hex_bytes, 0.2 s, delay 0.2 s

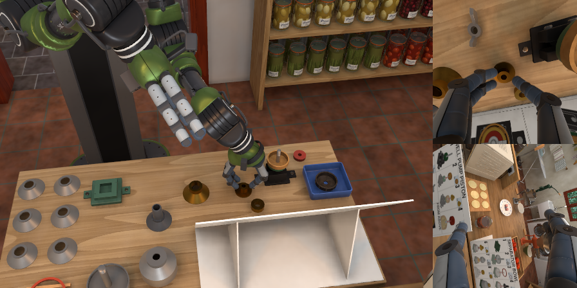R -39 484 459, 55 57 -61, -1 -73 -69, 126, tips 0 -75 146, 12 74 147, -12 74 147. L 67 930 696, 0 100 0, 98 0 -22, 25, tips 0 21 146, 12 -21 147, -12 -21 147. Camera 968, -1 74 67, 100 1 0

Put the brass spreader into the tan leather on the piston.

8008008008008008000008008008008008008008008008007FA7F7807800800800FC98007F57FC8008178008008027FD
